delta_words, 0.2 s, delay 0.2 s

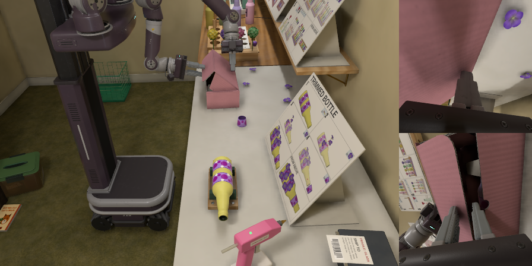R -26 653 1415, 97 23 0, -23 97 -1, 26. L 114 656 1425, 0 84 -54, 100 0 0, 0. Base. Camera 777, -3 57 82, 100 5 0

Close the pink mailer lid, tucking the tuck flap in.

R right 8 down 17 tipleft 3 open 14 L left 2 down 3 tipaway 0 B500500500
